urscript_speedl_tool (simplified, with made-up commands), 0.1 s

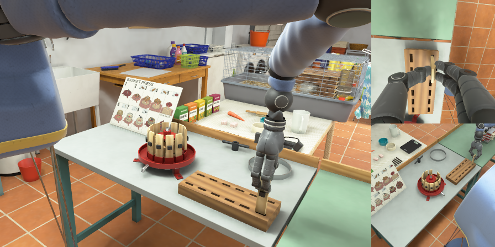R 259 466 768, -3 100 -5, -58 -6 -82, 4, tips 0 -14 176, 15 12 178, -15 13 177. Base. Camera 1415, 1 34 94, 100 -4 0

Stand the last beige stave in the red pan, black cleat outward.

speedl(in_tool([-0.110, -0.039, -0.172, 0.02, 0.04, -0.57]), a=5)
rq_move(255)
set_thumb([0.000, 0.000, 0.000])
set_index([0.000, 0.000, 0.000])
set_middle([0.000, 0.000, 0.000])
set_base([0.000, 0.000, 0.00])
